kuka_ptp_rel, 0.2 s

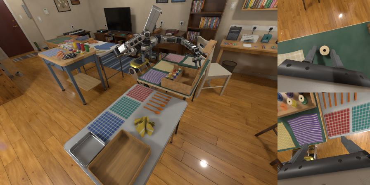R joints 156 77 -117 119 -58 115 -137, 282 -336 282, 0 0 -100, 5 -100 0, 110. L joints 83 43 -92 73 82 -52 9, 630 238 31, 46 -20 -87, -40 -92 0, 46. Torso joints 291. Base. Camera 899 -1179 728, -52 57 -63, 78 63 -7

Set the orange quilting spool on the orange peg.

L: PTP_REL {A1 -0.66, A2 -0.88, A3 0.07, A4 -1.38, A5 0.00, A6 0.56, A7 -0.52}
